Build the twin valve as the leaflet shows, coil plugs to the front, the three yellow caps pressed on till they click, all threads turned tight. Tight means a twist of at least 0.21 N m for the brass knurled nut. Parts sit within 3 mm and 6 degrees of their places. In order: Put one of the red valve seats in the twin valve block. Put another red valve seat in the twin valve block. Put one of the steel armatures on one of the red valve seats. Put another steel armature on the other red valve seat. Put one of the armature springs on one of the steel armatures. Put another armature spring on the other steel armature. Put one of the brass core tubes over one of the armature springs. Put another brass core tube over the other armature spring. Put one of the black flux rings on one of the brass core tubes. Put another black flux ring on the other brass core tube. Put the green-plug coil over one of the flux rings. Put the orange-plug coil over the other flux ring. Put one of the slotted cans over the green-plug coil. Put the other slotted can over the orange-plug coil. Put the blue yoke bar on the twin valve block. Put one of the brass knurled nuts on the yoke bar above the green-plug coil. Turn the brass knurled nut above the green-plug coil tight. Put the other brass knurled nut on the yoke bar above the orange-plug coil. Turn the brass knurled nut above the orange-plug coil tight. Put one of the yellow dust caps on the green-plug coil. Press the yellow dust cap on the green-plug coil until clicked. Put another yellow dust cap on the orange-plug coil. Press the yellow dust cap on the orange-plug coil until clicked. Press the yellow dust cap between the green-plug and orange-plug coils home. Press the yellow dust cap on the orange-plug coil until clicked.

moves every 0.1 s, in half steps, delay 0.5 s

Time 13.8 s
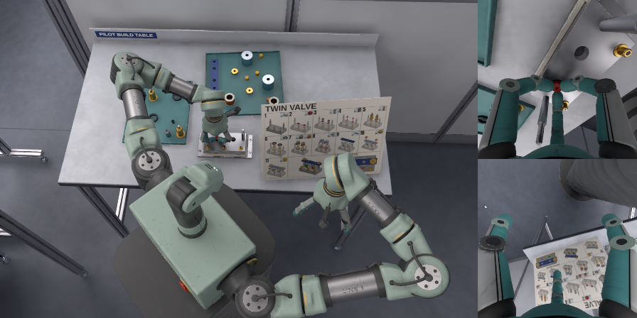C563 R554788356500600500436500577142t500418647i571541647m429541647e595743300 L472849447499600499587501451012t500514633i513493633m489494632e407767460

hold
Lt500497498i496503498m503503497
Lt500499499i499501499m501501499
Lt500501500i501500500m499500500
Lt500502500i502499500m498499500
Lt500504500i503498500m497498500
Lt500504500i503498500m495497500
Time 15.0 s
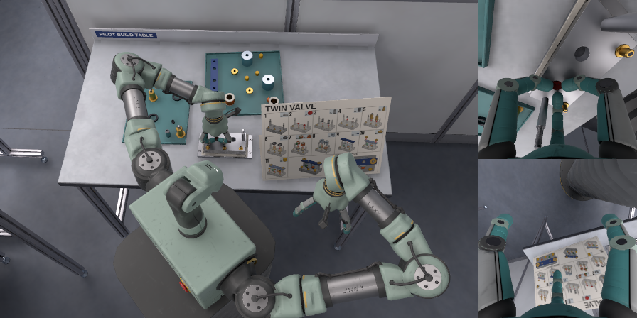C563 R554788356500600500436500577142t500418647i571541647m429541647e595743300 L472850447499600499587501451017t500517633i515492633m487493632e407768460

L499482498
L499462498
L499432498
L496404501501498502500
L490380517501494502500
L478372537501488502500
L461388570500476500500
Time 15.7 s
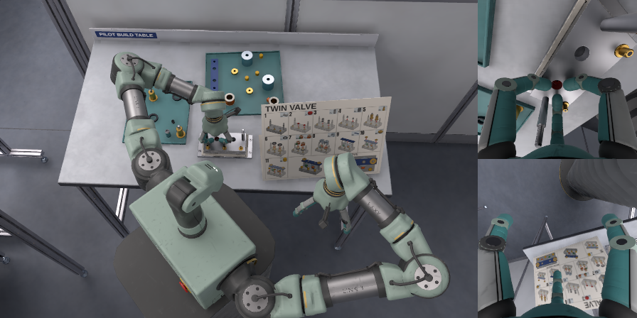C563 R554788356500600500436500577142t500418647i571541647m429541647e595743300 L472848447499600499587501451021t500519633i516491633m484491632e407767460

L444418598500466500500
L432456620500454500500
L426490631502446499500
L425516636502438499500
L425532636503434501500
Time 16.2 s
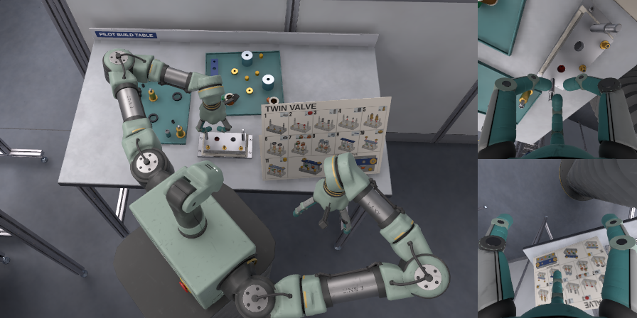C563 R554788356500600500436500577142t500418647i571541647m429541647e595743300 L470831450498600500589501454021t500519633i516491633m484491632e403762459

L426544633503432501500
L427550630503432501500
L427554630503434501500
L429554630503438501500e526502517
L431554625504446500500e537504522
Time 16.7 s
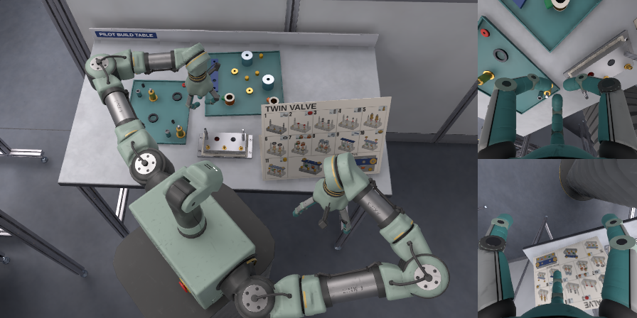C563 R554788356500600500436500577142t500418647i571541647m429541647e595743300 L457826475499600499599500488021t500519633i516491633m484491632e391762453

L436554614504454499500e545506525
L449558592504464499500e546510523
L460560568502474499500
L476554542
L487544520503492501500
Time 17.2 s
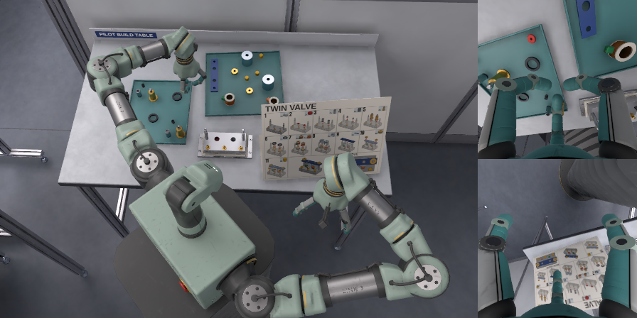C563 R554788356500600500436500577142t500418647i571541647m429541647e595743300 L445835498499600498596501526021t500519633i516491633m484491632e391764453

L494528507
hold
hold
hold
hold
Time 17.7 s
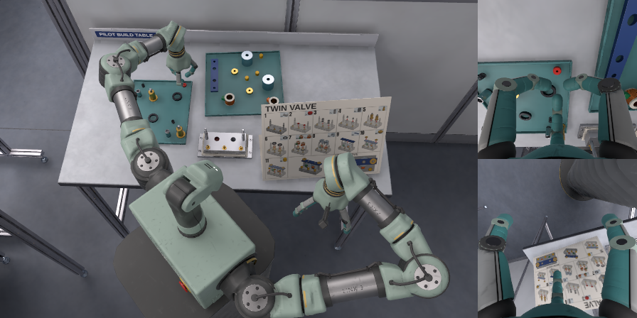C563 R554788356500600500436500577142t500418647i571541647m429541647e595743300 L436847514500600499589501546021t500519633i516491633m484491632e400766457

L502506495500488500500t500501500i501499500m499499500
L504518494500476500500
L503532492500472500500
L502540495500478500500
L500540496
L500532496
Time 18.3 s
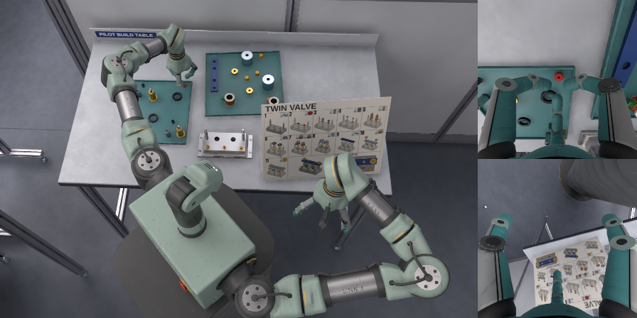C563 R554788356500600500436500577142t500418647i571541647m429541647e595743300 L436849514499600500588501547022t500519633i516491633m484490632e400767458

L500520496
hold
hold
hold
hold
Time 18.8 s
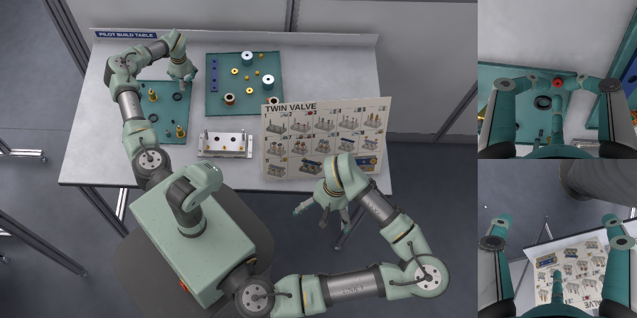C563 R554788356500600500436500577142t500418647i571541647m429541647e595743300 L437856514499600499582501558024t500520633i517490633m483490632e403769458

hold
Lt500495500i495503500m504503500
hold
Lm504503500
Lt500496500i495503499m504503500
Li495503500m504502500
Lt500496500m504502500
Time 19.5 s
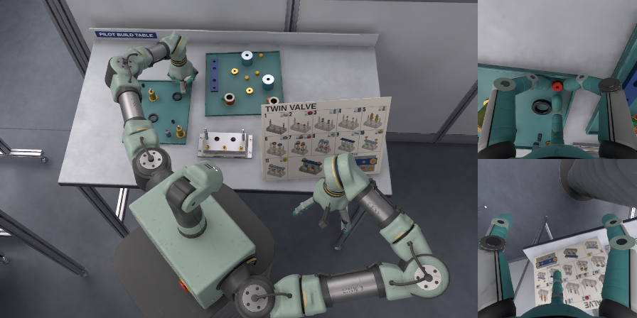C563 R554788356500600500436500577142t500418647i571541647m429541647e595743300 L437858513500600500582501558022t500518632i516490633m484490632e403770458

Lt500499499i497502498m503501498
Lt500497497i495503495m506503495
Lt500495495i492505493m508504493
Li492504494
L500488496t500495496
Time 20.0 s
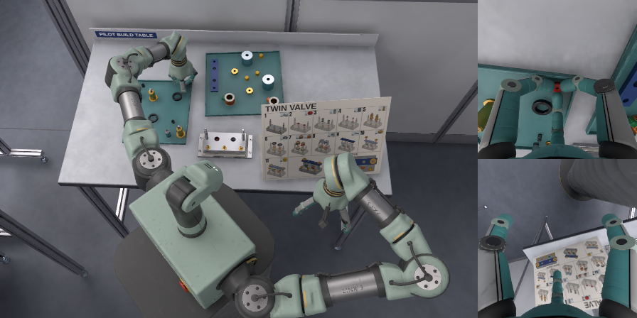C563 R554788356500600500436500577142t500418647i571541647m429541647e595743300 L437858514500600500582501558011t500514634i511493634m488493634e403770458

L500474496m507504495
L509456484
L524440464
L546436436
L566444407
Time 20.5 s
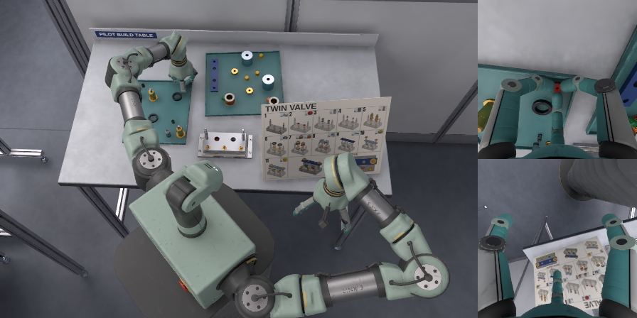C563 R554788356500600500436500577142t500418647i571541647m429541647e595743300 L437858514499600499582501558012t500514633i512494633m488493633e403770458

L583458385
L591472373
L594478370
L594482370
L595482367e530494516
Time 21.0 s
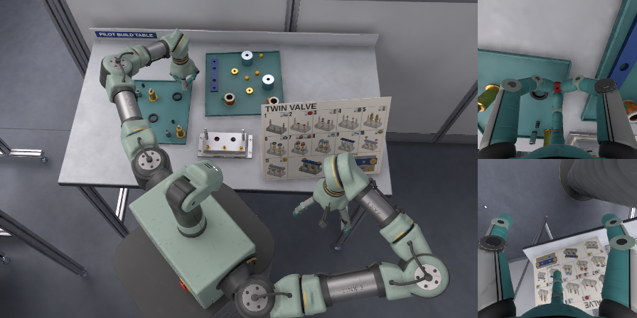C563 R554788356500600500436500577142t500418647i571541647m429541647e595743300 L442849507500600500582501558012t500514633i512494633m488493633e398766456

L595484367e544496519
L595484367e557494524
L595484367e571496527
L592484370
L588484376m506505495
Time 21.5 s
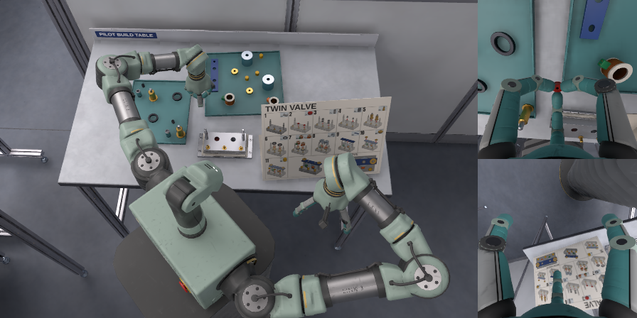C563 R554788356500600500436500577142t500418647i571541647m429541647e595743300 L459845484499600500582500558012t500514632i512494633m488493633e398766456

L579490386
L568498401
L550508426
L531520453
L514522477
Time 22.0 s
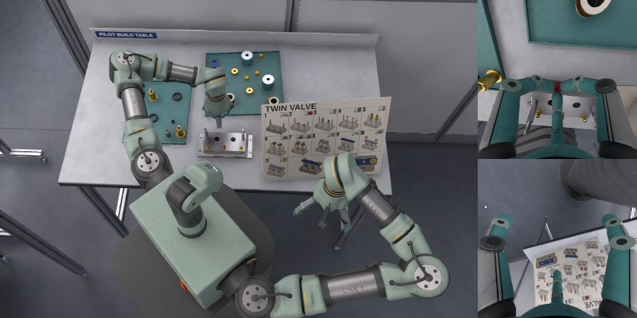C563 R554788356500600500436500577142t500418647i571541647m429541647e595743300 L477843460499600500582501558012t500514632i512494633m488493633e410765461

hold
hold
hold
hold
hold
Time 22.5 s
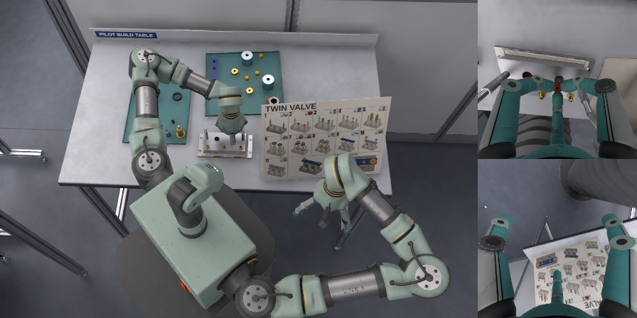C563 R554788356500600500436500577142t500418647i571541647m429541647e595743300 L487844446499600500582501558012t500514633i511494633m488493633e421767464

L499506498
L499512498502500499500
L499516498
L499514498
L499510498
L499508498
hold
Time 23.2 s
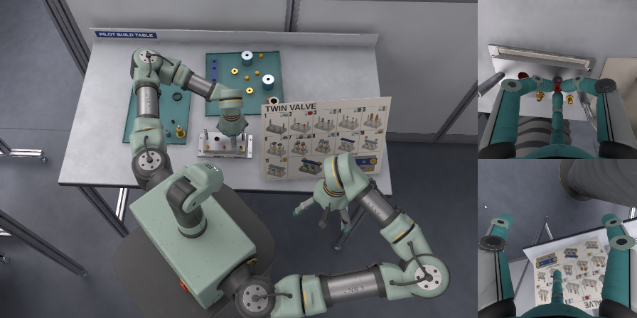C563 R554788356500600500436500577142t500418647i571541647m429541647e595743300 L487846446500600500582501558012t500514632i511494633m488493633e422768464

hold
hold
hold
hold
hold
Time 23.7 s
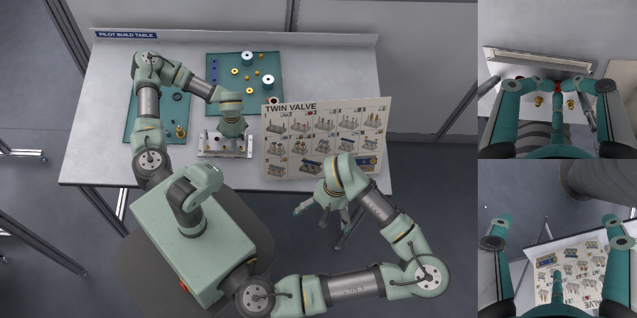C563 R554788356500600500436500577142t500418647i571541647m429541647e595743300 L487849446500600500582500558012t500514632i511494633m488493633e422769464

hold
L499498496
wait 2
Lt500498499i496502497m504503498
Lt500501500i499500500m501500500
Lt500502500i501499500m499499500
Lt500503500i503498500m497498500
Lt500504500i506497500m495497500
hold
Lm498499500
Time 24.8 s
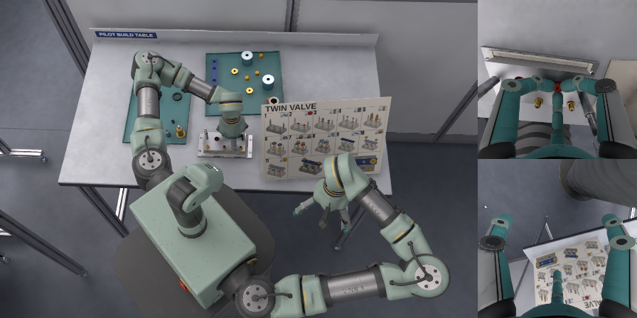C563 R554788356500600500436500577142t500418647i571541647m429541647e595743300 L487849446500600500582500558012t500514633i511494633m487494633e422769464

Li501499500
hold
hold
L499490498
L497476499
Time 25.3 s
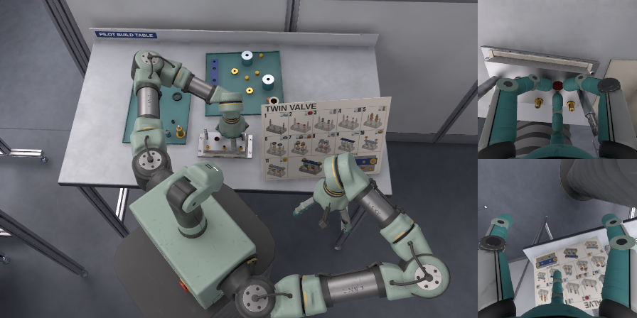C563 R554788356500600500436500577142t500418647i571541647m429541647e595743300 L487849446500600500582500558022t500519633i516491633m483491633e422769464

L493454499
L483430500500498500500
L462412502500496500500
L434404507500494500500
L405412510500492500500
L381428515500488500500
L367450517500486500500
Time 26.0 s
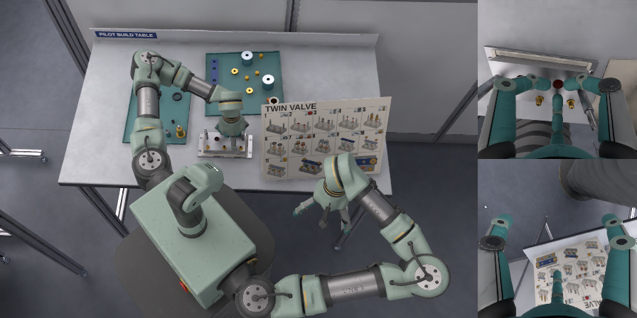C563 R554788356500600500436500577142t500418647i571541647m429541647e595743300 L487846446500600500582500558022t500519633i517490633m483491633e420767463

L359468518500484500500
L354482518500484500500
L352494518500484500500
L354506518501486502500e370530397
L356520517501486502500e385532395
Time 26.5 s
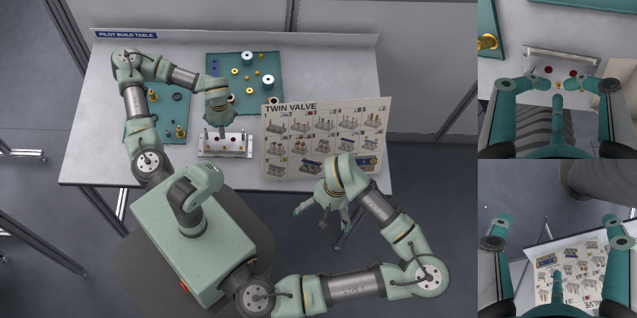C563 R554788356500600500436500577142t500418647i571541647m429541647e595743300 L475832448500600500579500561022t500519633i517490633m483491633e406762460

L367536517501488502500e401530399
L384554512501488502500e422520413
L409566511e446512435
L439572505e472508464
L465566503500498500500
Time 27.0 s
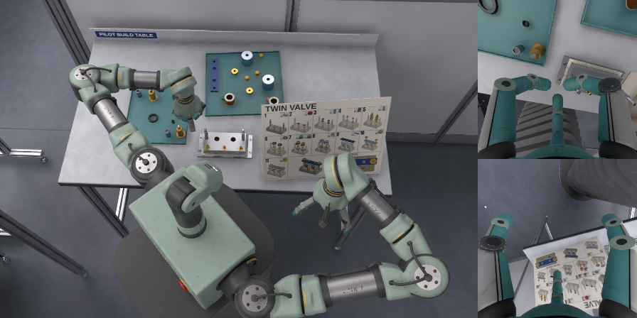C563 R554788356500600500436500577142t500418647i571541647m429541647e595743300 L445829453501600500572499569022t500519633i517490633m483491633e373766440

L483554500
L493536499
hold
hold
L500500496
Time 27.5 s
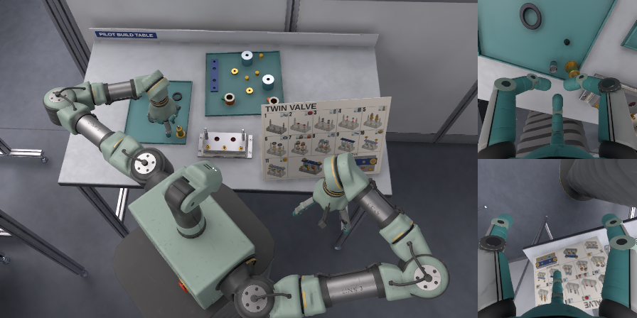C563 R554788356500600500436500577142t500418647i571541647m429541647e595743300 L426839455500600500568500573022t500519633i517490633m483491633e362770427

hold
hold
hold
hold
L501508497t500503500i503499500m497498500
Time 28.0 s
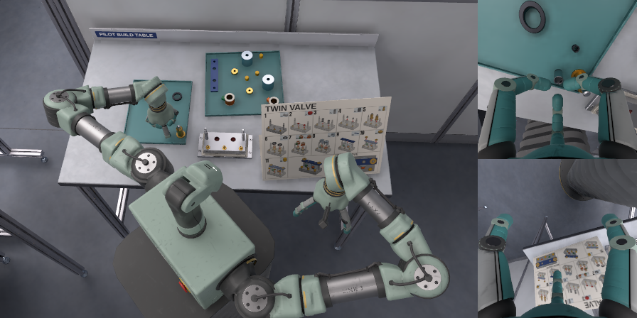C563 R554788356500600500436500577142t500418647i571541647m429541647e595743300 L425846456500600500568500574022t500519633i517490633m483491633e362770427

L501520497
L501532497t500503500
L501538497
L501536497
L501530497
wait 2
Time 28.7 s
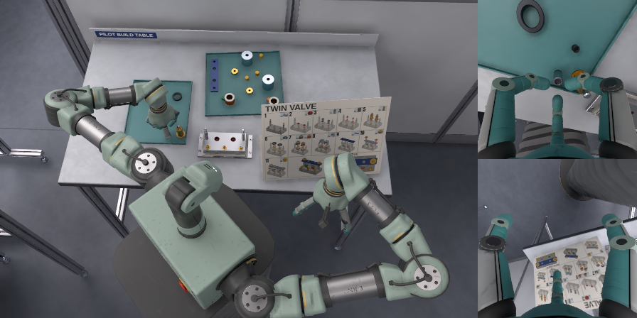C563 R554788356500600500436500577142t500418647i571541647m429541647e595743300 L425847456500600500568500574027t500522633i519489633m481489633e363770428

hold
L499498496
hold
hold
Lt500494500i495503500m505503500
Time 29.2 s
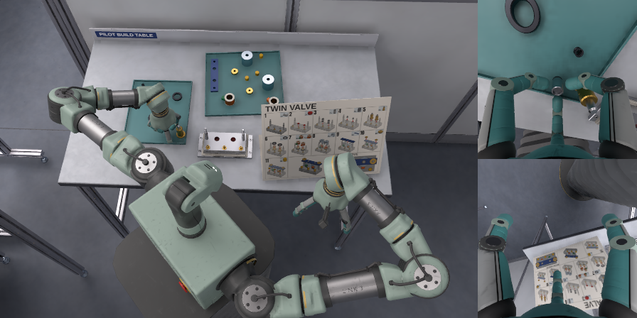C563 R554788356500600500436500577142t500418647i571541647m429541647e595743300 L426854456500600500568500574029t500523633i520489633m480489633e364770430

hold
Lt500495500i495503500m505503500
Lt500496500i495503499m505503499
Lt500497500i495503499m505503499
Lt500501500i499500500m505503500
Lt500499499i497501498m503501498
Lt500496497i494503495m506503495
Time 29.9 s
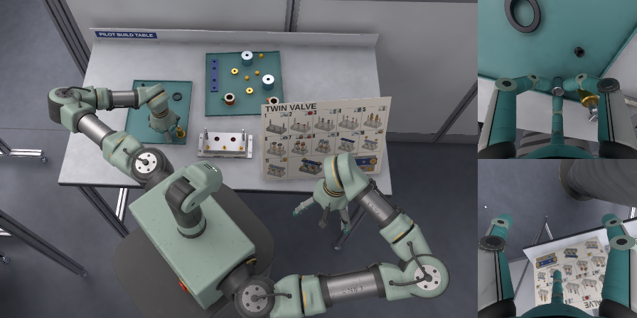C563 R554788356500600500436500577142t500418647i571541647m429541647e595743300 L425854456500600500568500574019t500517633i515492633m485492633e364770430

hold
Lm505502496
L499490498
L501476497t500497498
L503454497e495502493
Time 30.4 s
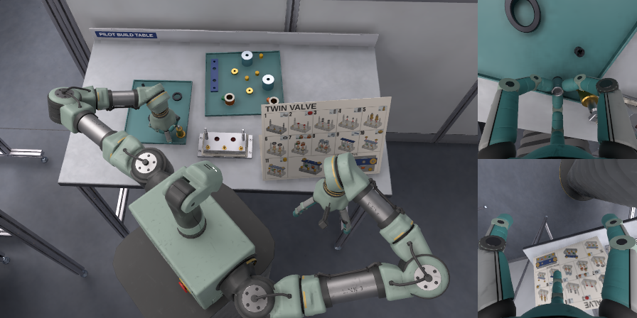C563 R554788356500600500436500577142t500418647i571541647m429541647e595743300 L425854455500600500568500574014t500516633i513493633m488493633e364770430

L507428495e494502491
L517402495500504500500
L533382491500510500500t500496498i494504497m505503497
L555376487500518500500t500496497i493504496m506503496
L577382482501526502500t500495496i492505495m507504495
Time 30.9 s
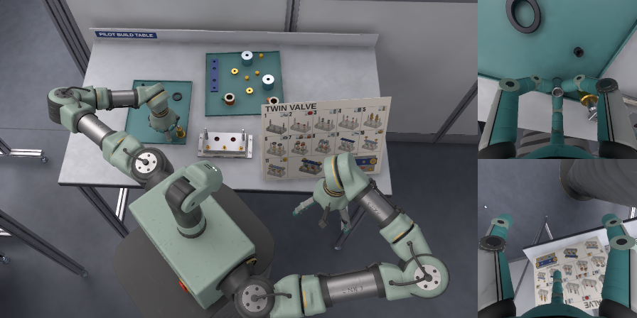C563 R554788356500600500436500577142t500418647i571541647m429541647e595743300 L425852456500600500568500574014t500516632i513493632m488493632e364770429

L599396478501530502500t500495497
L617412475498534501500i493505495
L629432472498534501500
L637452471500534500500
L637482471500532500500
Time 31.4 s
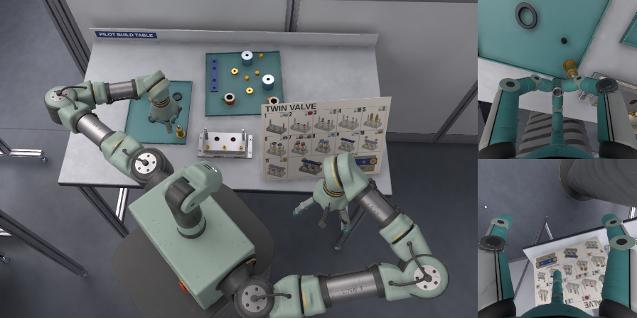C563 R554788356500600500436500577142t500418647i571541647m429541647e595743300 L432832454500600501572499569013t500515632i513493632m488493632e366768431

L633518470500530500500e639476582
L612552474500526500500
L582580480499520498500
L552592485
L526592490499506498500
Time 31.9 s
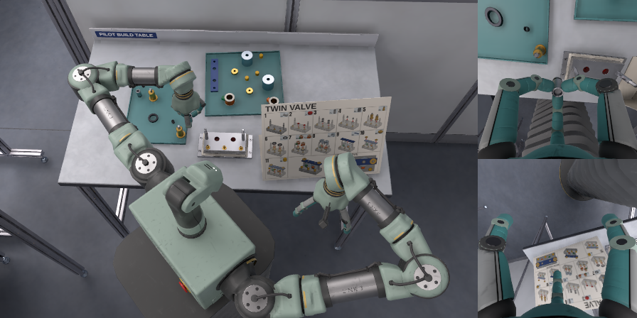C563 R554788356500600500436500577142t500418647i571541647m429541647e595743300 L453820451500600500585500553013t500515632i513493632m488493632e380764446

L510578494
L502560495
L500540496
hold
hold
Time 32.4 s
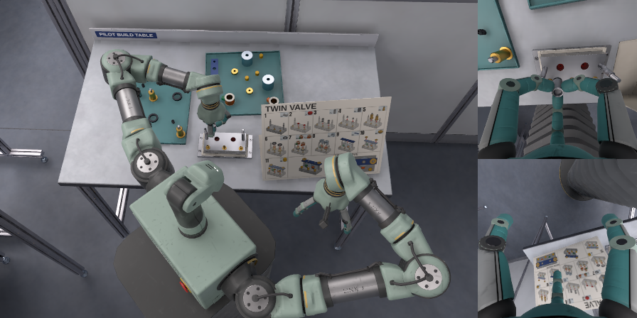C563 R554788356500600500436500577142t500418647i571541647m429541647e595743300 L472834447500600500591501541013t500515632i513493632m488493632e403763459

hold
hold
hold
L499504498499500498500
L499512498
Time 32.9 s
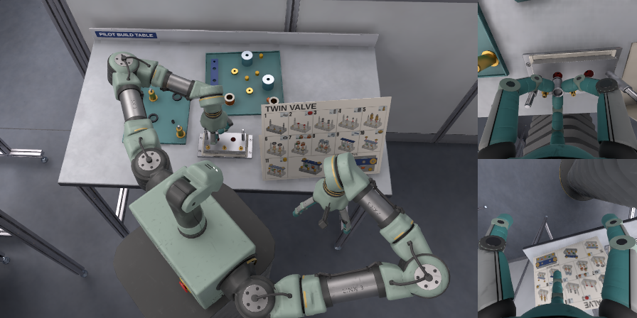C563 R554788356500600500436500577142t500418647i571541647m429541647e595743300 L472842447500600500592500540013t500515632i513493632m488493632e405766459

L499514498
L499514498
L499510496
L499510496
L499514496
L499516498
L499514496m506504496
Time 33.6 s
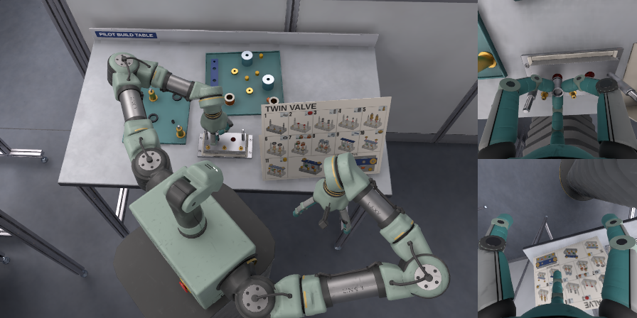C563 R554788356500600500436500577142t500418647i571541647m429541647e595743300 L472844447501600499592500540013t500515632i513493632m488493632e405767459

hold
hold
hold
hold
L501498497t500498499i496503498m503502499
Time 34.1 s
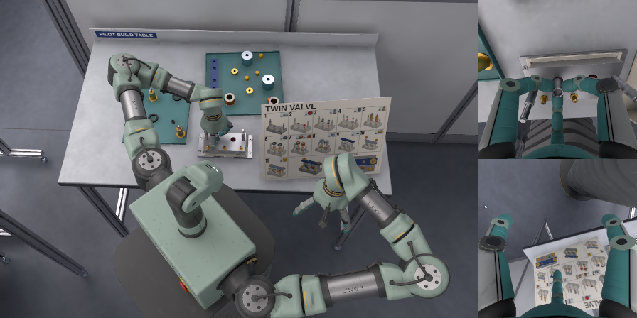C563 R554788356500600500436500577142t500418647i571541647m429541647e595743300 L472847447501600499592500540013t500515632i513494632m488494632e405768459

Lt500500501i499500500m501500500
Lt500501500i501499500m499499500
Lt500503499i502499499m498499499
Lt500504499i503498499m497498499
Lt500506500i506497500m494497500
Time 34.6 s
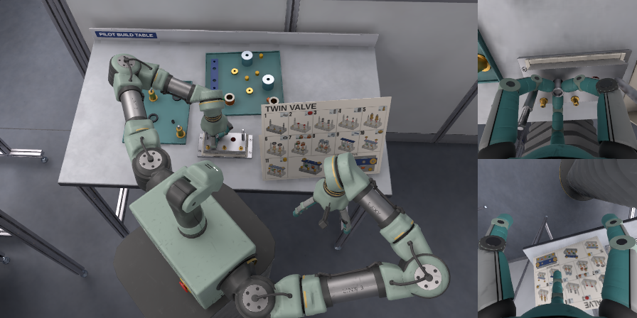C563 R554788356500600500436500577142t500418647i571541647m429541647e595743300 L472848447501600499592500540013t500515632i513494632m488494632e405769459

Lt500504500
Lt500502501m497498501
Li501499500
Li500499500m500499500
hold
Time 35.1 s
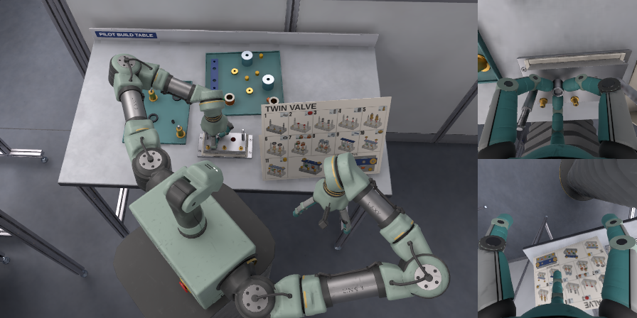C563 R554788356500600500436500577142t500418647i571541647m429541647e595743300 L472848447501600499592500540019t500519632i515492632m485492632e405769459

hold
L499488498
L499476498
L496452500
L490426502
L477404512
L458390525
L435394541
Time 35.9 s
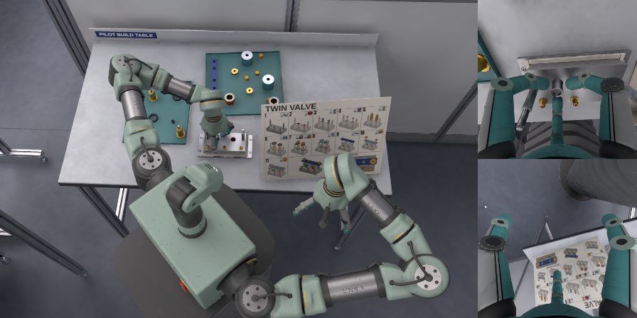C563 R554788356500600500436500577142t500418647i571541647m429541647e595743300 L472848447501600499592500540029t500523633i519489633m481489632e405768459

L413408557500498500500
L396432568
L386456576500496500500
L379478579
L378494582501496502500
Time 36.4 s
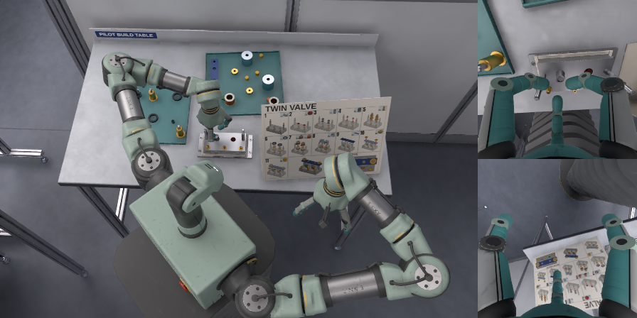C563 R554788356500600500436500577142t500418647i571541647m429541647e595743300 L469833449501600500592499540029t500523633i519489633m481489632e397764456

L375506580e434516443
L376516582e444518447
L376522582503496501500
L377528580
L377530580503496501500
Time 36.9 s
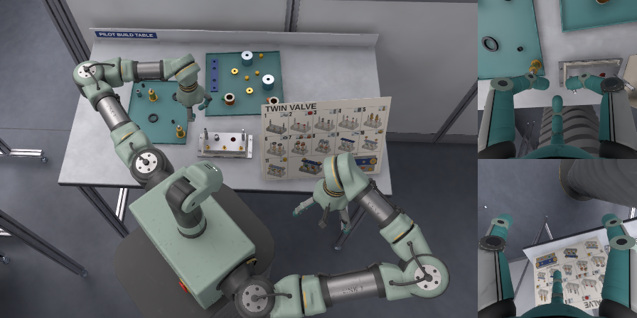C563 R554788356500600500436500577142t500418647i571541647m429541647e595743300 L449823463501600499591499542029t500523633i519489633m481489632e379764444

L377534580
L377532580501496502500e491504488
L379532581e496502495
L384534577e507506506
L392542569503498501500
